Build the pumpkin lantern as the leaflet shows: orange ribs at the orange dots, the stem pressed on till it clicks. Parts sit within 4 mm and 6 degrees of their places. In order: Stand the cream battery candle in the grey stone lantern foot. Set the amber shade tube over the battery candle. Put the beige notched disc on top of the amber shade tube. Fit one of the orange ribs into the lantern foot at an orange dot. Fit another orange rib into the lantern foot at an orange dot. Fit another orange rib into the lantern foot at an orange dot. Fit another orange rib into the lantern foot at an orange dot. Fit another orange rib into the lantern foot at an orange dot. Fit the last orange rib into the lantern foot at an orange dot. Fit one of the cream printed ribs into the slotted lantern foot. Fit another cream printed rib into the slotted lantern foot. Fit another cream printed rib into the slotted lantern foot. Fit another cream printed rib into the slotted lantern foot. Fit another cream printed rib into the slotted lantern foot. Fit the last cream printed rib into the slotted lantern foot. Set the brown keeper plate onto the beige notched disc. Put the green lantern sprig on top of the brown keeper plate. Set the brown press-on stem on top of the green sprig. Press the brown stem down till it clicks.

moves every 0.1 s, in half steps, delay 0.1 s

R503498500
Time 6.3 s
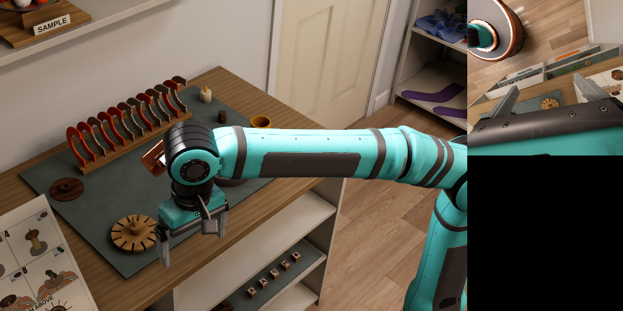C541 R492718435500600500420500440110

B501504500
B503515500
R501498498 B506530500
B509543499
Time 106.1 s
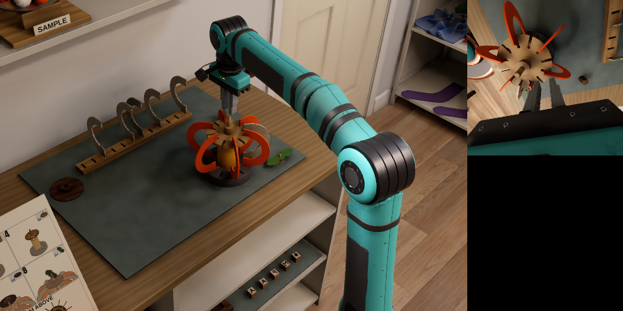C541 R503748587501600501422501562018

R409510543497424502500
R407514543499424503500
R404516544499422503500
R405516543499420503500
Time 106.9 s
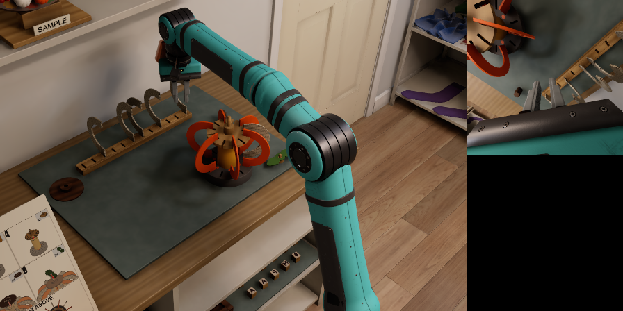C541 R470754603502600498405501469018

R426498550497434501500
R435504552497446501500
R443516553498460499500
R453528548500472500500
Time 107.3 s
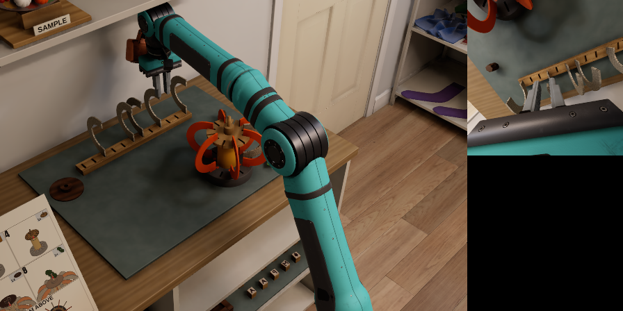C541 R457755612503600497422500438018

R461534541500480500500
R473530529502486501500
R481522518500492500500
R492510509
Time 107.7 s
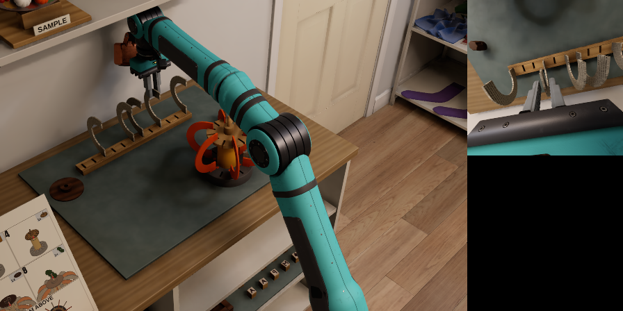C541 R451761619503600497429500430018

R497502503500498500482
hold
hold
hold
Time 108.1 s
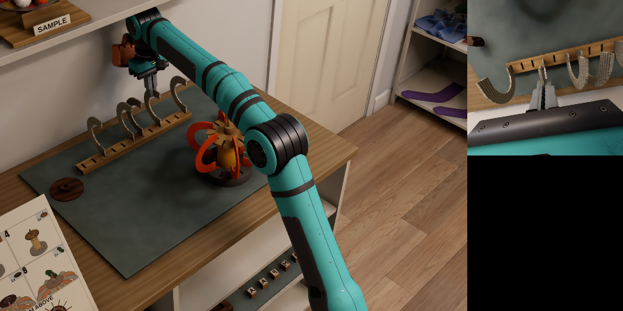C541 R450762619503600497429500429003

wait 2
R503492497503500503500
R504486496504500504500
R506470494
R506458494
R513458490
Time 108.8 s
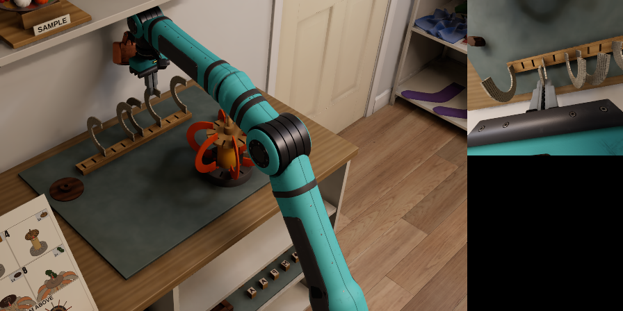C541 R451758619501600499429500429003

R524468481
R548482463
R570492446
R590496431
